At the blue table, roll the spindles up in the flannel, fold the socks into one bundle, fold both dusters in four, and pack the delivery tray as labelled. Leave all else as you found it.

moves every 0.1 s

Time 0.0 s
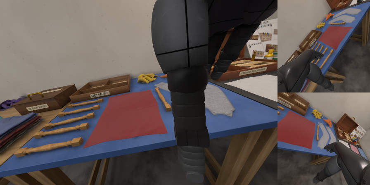C525 R510520272500600500534500594096t515488623i521606624m504606625r487607622l472604602e574498229 L414518263500600500466500406096t515512623i521394624m504394625r487393622l472396602e364527207 E522499

R501499499 L501499499
R500497498 L500497498
R500494497e499496500 L500494497e498496501
R500489496501500500500e499492500 L500490496501500500500e496492501
R500485496e499488498 L500486496e495487500
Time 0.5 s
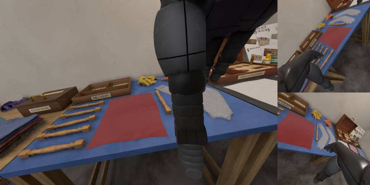C524 R511521273500600500534499594096t515488623i521606624m504606625r487607622l472604602e574500231 L414520265500600501466501406096t515512623i521394624m504394625r487393622l472396602e364529210 E522499

R500483497501500500500e498484497 L500483497e494482499
R500479498e498480495 L500480498e494477498
R500476498e497477494 L500476498501500500500e494474497
R501474499e497476493 L501473498e495471497
R501473499e496476493 L501472499e496470496
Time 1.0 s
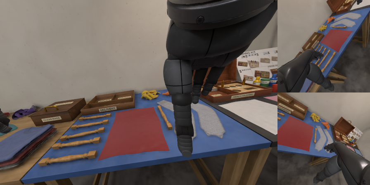C519 R515526283500600501536499593096t515488623i521606624m504606625r487607622l472604602e577506237 L418526275500600502464502407096t515512623i521394624m504394625r487393622l472396602e365533220 E522499

R501476499e497477493 L501475499e496472496
R501479499e497478493 L501479499e495475496
R501479499501500500500e498478493 L501480499e495476497
R501478498e497478493 L501478499e495475496
R501479498e497478493 L501479499e495476496
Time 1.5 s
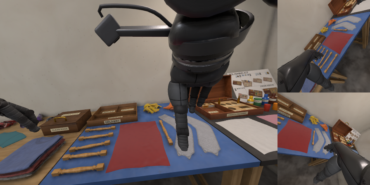C514 R520533295500600502537498593096t515488623i521606624m504606625r487607622l472604602e581513244 L423532289500600502463502407096t515512623i521394624m504394625r487393622l472396602e367538232 E522499

R501479499e497478493 L500479499e495476496
R501480500e497478494 L501480499e495477497
R500479499e496477493 L501478499e496475496
R501479499e496478494 L501478499e497475496
R501480499e497480495 L501479499e497476496
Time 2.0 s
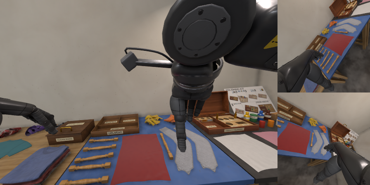C510 R525538305500600501538498593096t515488623i521606624m504606625r487607622l472604602e584517250 L428537299500600502463502407096t515512623i521394624m504394625r487393622l472396602e370540241 E522499

R501478500500500500500e496479494 L501478500e497475496
R501479500e496479494 L501479500e497476497
R501480500e496479494 L501478500e497476497
R502481500e497480495 L501480500e497477498
R502479500e497479495 L502478500e498476497
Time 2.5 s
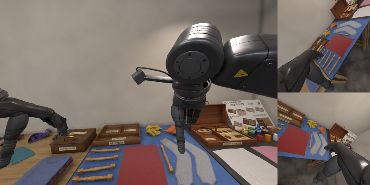C506 R529541314501600501538499593096t515488623i521606624m504606625r487607622l472604602e586521255 L432541309500600502462501407096t515512623i521394624m504394625r487393622l472396602e372540249 E522499

R501479500e496479495 L502478500e498475497
R501480500e497480496 L502479500e498477498
R502480500e497480496 L501479500e498477498
R502480501e497479496 L501480501e498477498
R502480501499500500500e497479497 L501480501e498476498
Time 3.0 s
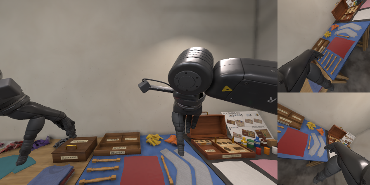C503 R532544321501600501538499592096t515488623i521606624m504606625r487607622l472604602e587523260 L435543316500600502462502408096t515512623i521394624m504394625r487393622l472396602e374540255 E522499

R501478500e496478497 L502477500499500500500e499475498
R501478500e497478496 L502477500e499475499
R502480501e498480497 L502479501e499477499
R502479501e498480498 L502479501e499478499
R502479501e498480498 L502478501e499478499
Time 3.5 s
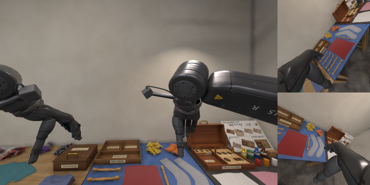C501 R534546327501600500538499592096t515488623i521606624m504606625r487607622l472604602e588525263 L437545322500600501462501408096t515512623i521394624m504394625r487393622l472396602e376540259 E522499

R501479500e498480498 L502479500e499478499
R501480500e498480498 L501479500e499479500
R502480500e498479498 L501479501e499479500
R502481501e499481499 L502480501e499480501
R502483501500500501500e499482500 L502482501e498482502
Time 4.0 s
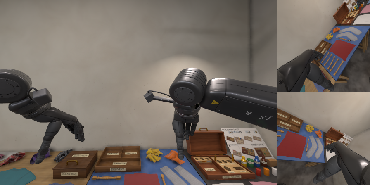C500 R536547330500600500538499592096t515488623i521606624m504606625r487607622l472604602e589526266 L439546326500600501462501408096t515512623i521394624m504394625r487393622l472396602e377540263 E522499

R502486501e500483500 L502486500e497485502
R502490500e500488501 L502490500e498489502
R501493500e499493501 L501493500e499494502
L501496500e500499502
Le500501501
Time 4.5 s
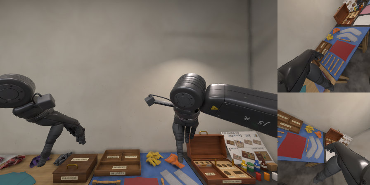C499 R536550332500600500538500592096t515488623i521606624m504606625r487607622l472604602e590527266 L440548327500600501462501408096t515512623i521394624m504394625r487393622l472396602e377541264 E522499

hold
hold
hold
hold
B506501506
B517503517
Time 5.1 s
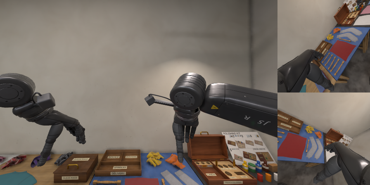C499 R536549332500600501538499592096t515488623i521606624m504606625r487607622l472604602e590527267 L440548327500600501462501408096t515512623i521394624m504394625r487393622l472396602e377541266 E522499

R502500503499500500500 B529505529
B539507539
B547508547
B553510553
B556511557
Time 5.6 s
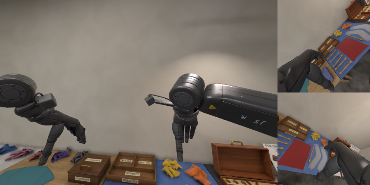C499 R536550332500600500538501592096t515488623i521606624m504606625r487607622l472604602e589527262 L439548328500600501462501408096t515512623i521394624m504394625r487393622l472396602e376540264 E522499

B556511557
L499498497500500500500 B556511556
B551511552
B545509546
B537507538
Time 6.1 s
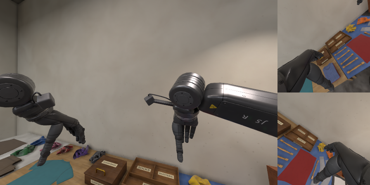C500 R536550332500600499538501592096t515488623i521606624m504606625r487607622l472604602e589526266 L439548327500600500462500408096t515512623i521394624m504394625r487393622l472396602e376540263 E522499

B527504527
B516502516
hold
hold
hold
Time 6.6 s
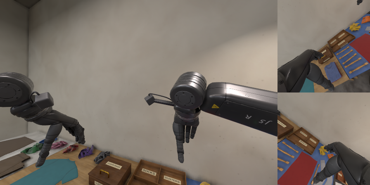C500 R536549331500600500538500592096t515488623i521606624m504606625r487607622l472604602e590526266 L439548326500600500462501408096t515512623i521394624m504394625r487393622l472396602e376540263 E522499

hold
hold
hold
hold
hold
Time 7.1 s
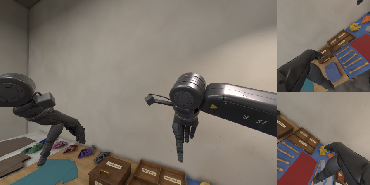C500 R536549332500600500538500592096t515488623i521606624m504606625r487607622l472604602e590527266 L439548327500600500462500408096t515512623i521394624m504394625r487393622l472396602e377540264 E522499

hold
hold
hold
E495513
E484539
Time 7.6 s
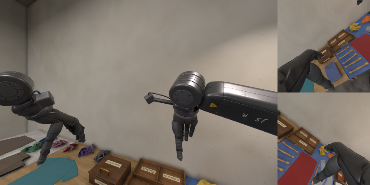C501 R535549332500600500537500593096t515488623i521606624m504606625r487607622l472604602e589526267 L438547326500600500463500407096t515512623i521394624m504394625r487393622l472396602e376540263 E522501

E470573
E458604
E449626
E445636
E448629
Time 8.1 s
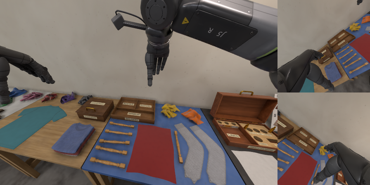C531 R512536336500600500516500599096t515488623i521606624m504606625r487607622l472604602e579513284 L419535310500600500484501401096t515512623i521394624m504394625r487393622l472396602e372527235 E510531

E456610
E469577
hold
hold
hold
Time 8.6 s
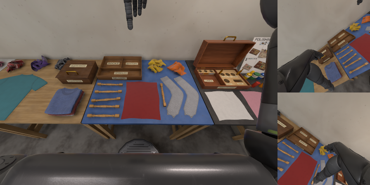C555 R493527340500600500500500600096t515488623i521606624m504606625r487607622l472604602e568504301 L406525299500600500500500400096t515512623i521394624m504394625r487393622l472396602e372518217 E500554

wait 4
R501500500
R500501500499500501500
R498503498497499503500
R495505496495499505500
R492508494493499507500e501504502
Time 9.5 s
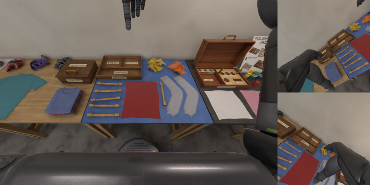C555 R492528339497600497499503600096t515488623i521606624m504606625r487607622l472604602e568505302 L406525299500600501501501400096t515512623i521394624m504394625r487393622l472396602e372518217 E500554

R489509492491498509500e502504502
R487510490489498512500e503507504
R485510487486498514500e504509506
R482510484483499516500e504511506
R480507482481500517500e504512506
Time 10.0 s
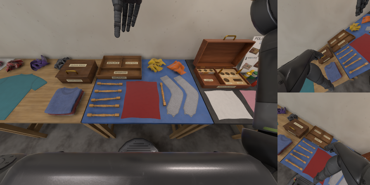C555 R482533332475593473492526596096t515488623i521606624m504606625r487607622l472604602e570509304 L406525299500600501501501400096t515512623i521394624m504394625r487393622l472396602e372518217 E500554

R479505480478500519500e505515507
R479499478476501521500e508516507
R479495477473503522500e507518508
R480488478470504523500e507519508
R481481481466506524500e508521507
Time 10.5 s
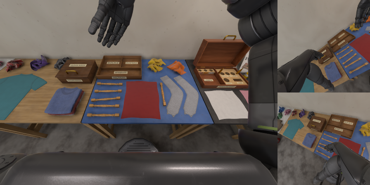C555 R469531319443555439478562576096t515488623i521606624m504606625r487607622l472604602e573518308 L406525299500600500501500400096t515512623i521394624m504394625r487393622l472396602e372518217 E500554

R485475486463507524500e508522507
R488469492460508524500e508524507
R493464500458509523500e508523506
R498461510454510522500e509525505
R504460521451511521500e510526504
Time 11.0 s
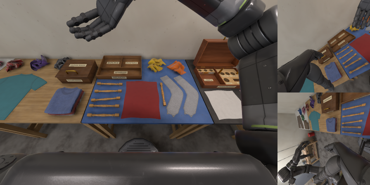C555 R462511316425476438454586523096t515488623i521606624m504606625r487607622l472604602e578530311 L406525299500600500501500400096t515512623i521394624m504394625r487393622l472396602e372518217 E500554

R510464533449511520500e510526503
R516470544446510519500e510527502
R521479554444510518500e509529502
R525490562442509517500e510529501
R528504567441508516500e511529498
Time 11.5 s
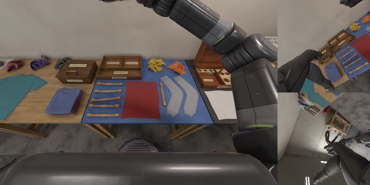C555 R471496344438422510426553458096t515488623i521606624m504606625r487607622l472604602e584544312 L406526299500600501501501400096t515512623i521394624m504394625r487393622l472396602e372518217 E500554

R531519568441507515500e511530497
R531532566440506514500e510530496
R529546561440504513500e508527496
R524552553440503513500e506522496
R518558542440503511500
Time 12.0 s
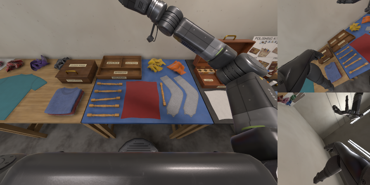C555 R486516381458468585418474450096t515488623i521606624m504606625r487607622l472604602e588558310 L406525299500600500501500400096t515512623i521394624m504394625r487393622l472396602e372518216 E500554

R511560529443503508500
R509561518447503504500e499512499
R514564511454504499500e501512498
R524571506460505493500e506513495
R537578503465506488500e511515492
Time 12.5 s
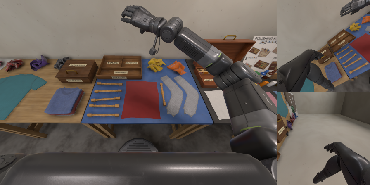C555 R494554391466549581416445498096t515488623i521606624m504606625r487607622l472604602e590565308 L406525299500600500501500400096t515512623i521394624m504394625r487393622l472396602e372518216 E500554

R545581497470504485500e514518489
R551583490473501483500e516519487
R552578483475499483500e516518486
R549570476477496484500e515517486
R546562470478494487500e515515485
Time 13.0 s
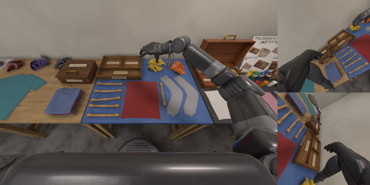C555 R520598383488588546404477519096t515488623i521606624m504606625r487607622l472604602e599575300 L405525299500600500501500400096t515512623i521394624m504394625r487393622l472396602e372518216 E500554

R541552468480493490500e514512486
R537544467482493491500e512510487
R534537467483492493500e510510487
R529529469485492495500e509508489
R524523472487493497500e508506490
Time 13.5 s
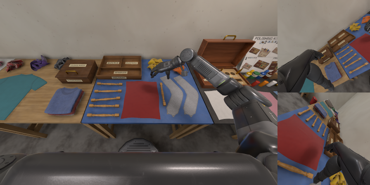C555 R539621364498599515401496509096t515488623i521606624m504606625r487607622l472604602e605580293 L405525299500600500501500400096t515512623i521394624m504394625r487393622l472396602e371518217 E500554

R520518476489494498500e506505492
R516513481492495498500e505504493
R512510485494496499500
R508505490496498499500
R505502495497499500500
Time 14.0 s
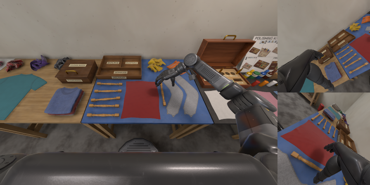C555 R547628354500600501400500501096t515488623i521606624m504606625r487607622l472604602e608582290 L405525299500600500500500400096t515512623i521394624m504394625r487393622l472396602e371518217 E500554

hold
R500500500500500500500
hold
hold
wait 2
R502499500
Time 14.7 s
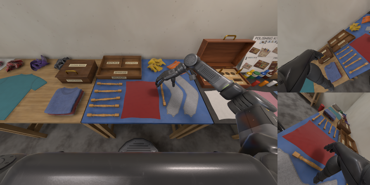C555 R547629353500600500400500501096t515488623i521606624m504606625r487607622l472604602e608583290 L405525299500600500501500400096t515512623i521394624m504394625r487393622l472396602e371518217 E500554

hold
hold
hold
hold
L499502502500499500500
L495507505499498499500
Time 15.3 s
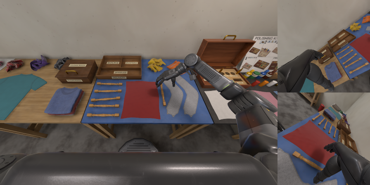C555 R548629353500600500400500501096t515488623i521606624m504606625r487607622l472604602e608582289 L405526299500600500502500400096t515512623i521394624m504394625r487393622l472396602e371518217 E500554

L490513510499497497500
L486520514499495496500
L483529518498493496500
L482537522497493496500
L484545526496493496500
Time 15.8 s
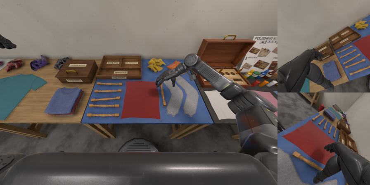C555 R548629353500600500400500501096t515488623i521606624m504606625r487607622l472604602e608582289 L397541308508600497512496401096t515512623i521394624m504394625r487393622l472396602e367527221 E500554

L487553528495493496500e489531521
L491560528495493496500e490536525
L498564528495494497500e492537526
L506569528495496499500e494537530
R501499500 L515571527495498500500
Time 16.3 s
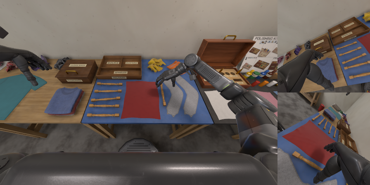C555 R548629353500600500400500501096t515488623i521606624m504606625r487607622l472604602e608582289 L394572322515598489521486403096t515512623i521394624m504394625r487393622l472396602e363545234 E500554

L523570524495500501500
L531568520495502502500e504535534
L537565516497504503500e507532532
L540557513499506503500e509528530
L544554509499507503500e512526532
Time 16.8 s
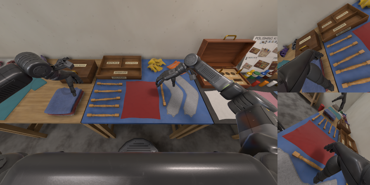C555 R548629353500600500400500501096t515488623i521606624m504606625r487607622l472604602e608582289 L413611332510597480515479404096t515512623i521394624m504394625r487393622l472396602e365563252 E500554

L544546506500507504500e513521531
L541538502501508503500e513518526
L539533499501508503500e513517523
L533526498501507502500e511512519
L527519498501506502500e510510516
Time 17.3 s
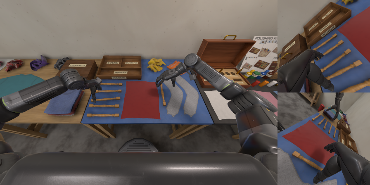C555 R547629353500600500400500501096t515488623i521606624m504606625r487607622l472604602e608582289 L432629334502598480503480402096t515512623i521394624m504394625r487393622l472396602e372573266 E500554

L520513497501505501500e507508510
L513508497e505505506
L506503498501501500500e502501503
hold
hold
hold
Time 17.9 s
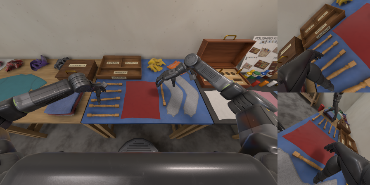C555 R547629353500600500400500501096t515488623i521606624m504606625r487607622l472604602e608582289 L437633333500598481500481402096t515512623i521394624m504394625r487393622l472396602e374575269 E500554

hold
hold
L500498499
hold
L500498498
L500498498
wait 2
R500501499t500503501i500497501m500497500r500497500l500498501 L500501499
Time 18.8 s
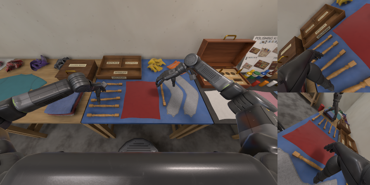C555 R547629353500600500400500501096t515488623i521606624m504606625r487607622l472604602e608582289 L437632333500598481500481402096t515512623i521394624m504394625r487393622l472396602e374575269 E500554

R500502499t500508501i500492501m500491500r500491500l500494503 L500504499
R500503499t500512501i500489501m500488500r500488500l500492504 L501507499
R500504499t500511500i500488500m500488500r500488500 L501508499
R501505499t500511500i500489500m500488500r500488500l500496502 L500510498
R501506498t500512500i500489500m500488500r500488500l501493503 L500512498
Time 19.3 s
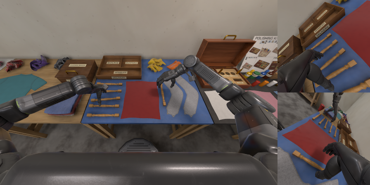C555 R548631353500600500400500501070t515504624i521589626m504589625r488589622l472596607e608583289 L437637333500598481499481402096t515512623i521394624m504394625r487393622l472396602e374576269 E500554

R500506498t500514500i500488500m500488500r500488500l501488503 L500514498
R500507499t500512500i500489500m500488500r500488500l501484502 L501515498
R500508499t500501500i500499500m500499500r500495500l500490500 L501516498
R500509499t500507499i500496499m500498499r500495500l500493500 L500516498
R500508499t500499500i500497500m500497500r500498500l499500500 L500516497
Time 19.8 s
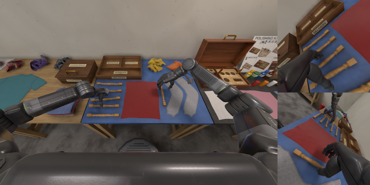C555 R547636353500600500400500501050t515515624i521579625m504580625r488577622l473579609e607585288 L437645332500598481499481402096t515512623i521394624m504394625r487393622l472396602e375580268 E500554

R500508499t500503500i500495500r500497500l500497500 L500514495
R500508499t500502500m500496500 L500509490
R500508499t501512498i500495499 L500504484
R500508498t500501500i500499500m500499500 L500500481
R500508498t500505500i500497500m500498500 L500499481
